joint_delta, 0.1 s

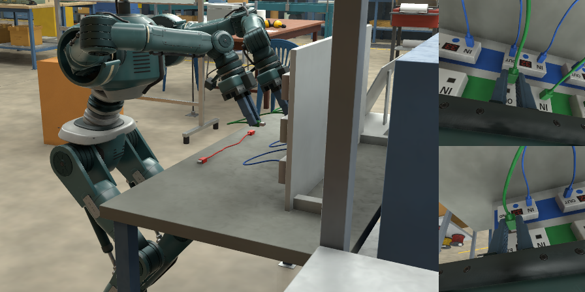R joints 114 44 -112 101 -99 66 -120, 563 -205 195, 48 0 -88, 1 100 1, 15. L joints 105 0 -103 67 -98 73 -111, 600 -48 191, 48 1 -88, 0 100 1, 15. Torso joints 309. Base. Camera 1120 -1502 555, -43 85 -29, 89 45 0

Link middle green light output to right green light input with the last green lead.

R500500500500500500500485 L497498503484501493483485 B500500500
